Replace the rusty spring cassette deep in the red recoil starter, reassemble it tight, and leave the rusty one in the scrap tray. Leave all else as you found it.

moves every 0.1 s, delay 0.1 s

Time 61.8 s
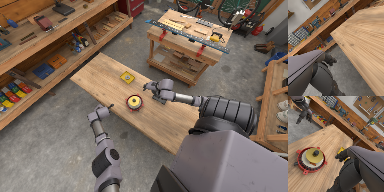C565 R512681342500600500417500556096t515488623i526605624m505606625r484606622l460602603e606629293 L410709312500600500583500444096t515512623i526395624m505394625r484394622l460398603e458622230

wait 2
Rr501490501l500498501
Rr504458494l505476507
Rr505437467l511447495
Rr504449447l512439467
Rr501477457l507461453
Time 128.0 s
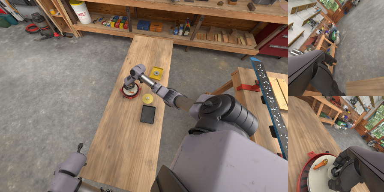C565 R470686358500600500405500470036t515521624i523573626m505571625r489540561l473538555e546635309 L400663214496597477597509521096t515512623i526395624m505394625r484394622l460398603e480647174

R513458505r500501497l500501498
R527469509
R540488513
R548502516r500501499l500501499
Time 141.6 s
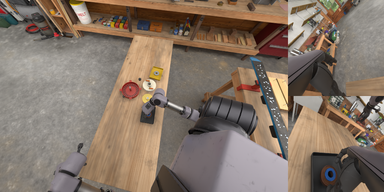C565 R511693300501600500424500435036t515511616i524580614m505544574r489540566l473537560e594640275 L400663214496597477597509521096t515512623i526395624m505394625r484394622l460398603e480647174

R500504500t500504496i500497498
R499504500t500500501i500500499
R500504501t500504499i500496499m500500498r500500498l500500499
R500504500t500501499i500499500m500499500r500500499l500500499
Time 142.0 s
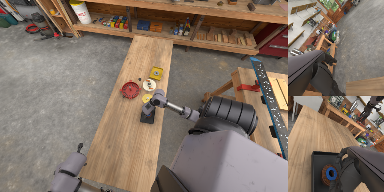C565 R510695300500600500424500435028t516516609i524576610m505544574r489540566l473537560e593640274 L400663214496597477597509521096t515512623i526395624m505394625r484394622l460398603e480647174

R500505500t500501499i500497499m500499500
R500506500i500501501m500500501r500500501l500500501
R500507500i500501500l500500501
R500508500
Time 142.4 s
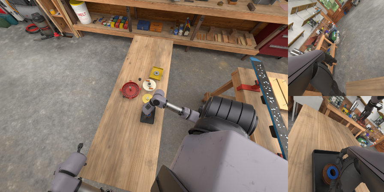C565 R510697300500600500424500435025t515518609i523574609m505543574r489540565l473537559e592641273 L400663214496597477597509521096t515512623i526395624m505394625r484394622l460398603e480647174

R500506500
hold
R500500500
Rt500501500
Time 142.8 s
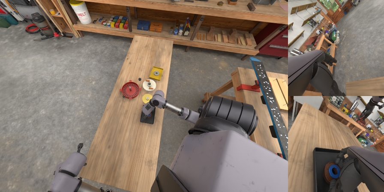C565 R511699300500600500424500435026t515518609i523575609m505543574r489540566l473538560e592641273 L400663214496597477597509521096t515512623i526395624m505394625r484394622l460398603e480647174

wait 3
R500501500
hold
R500501500
Rt500504500i500497500
Rt500507500i499493501
Rt500510500i499490501
R500501500t500501500i500499500
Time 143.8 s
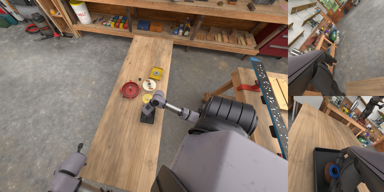C565 R510700300500600500424500435021t516522608i523572609m505543574r489540566l473538560e591641272 L400663214496597477597509521096t515512623i526395624m505394625r484394622l460398603e480647174

Rt500501499i500499499m500500498r500500499l500500499
Ri500499498m500500497r500500497l500500497
Rt501503499i500497499m500500497
Ri500496499m500500497r500500497
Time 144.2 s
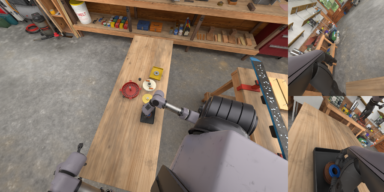C565 R510700300500600500424500435017t515524608i523570609m505544573r489540565l473538559e591641272 L400663214496597477597509521096t515512623i526395624m505394625r484394622l460398603e480647174

Rm500500497r500500497l500500498
Rm500500497
Rt500503500r500501498l500501498
R500495500
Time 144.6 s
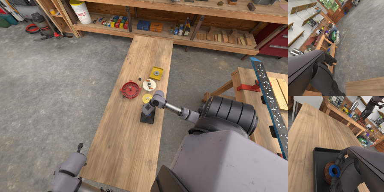C565 R510700300500600500424500435017t516524608i523569609m505544569r489540561l473538556e591641272 L400663214496597477597509521096t515512623i526395624m505394625r484394622l460398603e480647174

R501485501500501500500m500500499
R503480512500506500500t501504499
R507482530500515500500t501505498i500496499m500500498r500501499l500501499
R511488546500522501500t501506498i500495499m500501498r500501498l500501498
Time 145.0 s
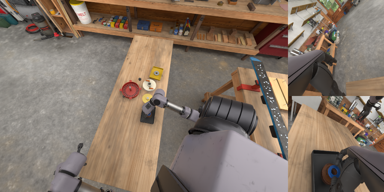C565 R511695302501600500422500438016t515525608i523568609m505544567r488541560l473538555e595639276 L400663214496597477597509521096t515512623i526395624m505394625r484394622l460398603e480647174

R514495553500526501500t501506498i500494498m500501498r500501498
R514499554500527500500t501506498m500501498r500501498l500501498
R513500556500528500500i500493497m500500498r500501498
R513501555501528501500m500500498l500501498
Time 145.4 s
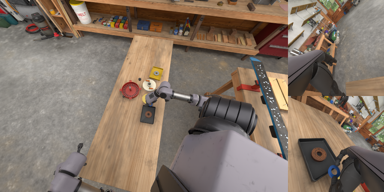C565 R516691323501600499405500469016t515525608i523569609m505545565r488542558l472540553e608625296 L400663214496597477597509521096t515512623i526395624m505394625r484394622l460398603e480647174

R513501555501528501500
R514501556501528500500
R513500556501528500500
R514500556501528500500
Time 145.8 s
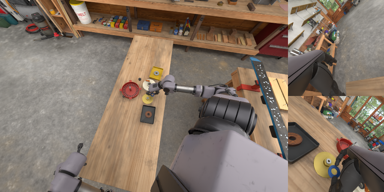C565 R522691346500600499400500509016t515525608i523568609m505545563r488543556l472540551e611615307 L400663214496597477597509521096t515512623i526395624m505394625r484394622l460398603e480647174

R514500556501528500500
R514501556501528500500
R514501557501528500500
R513500555501528499500
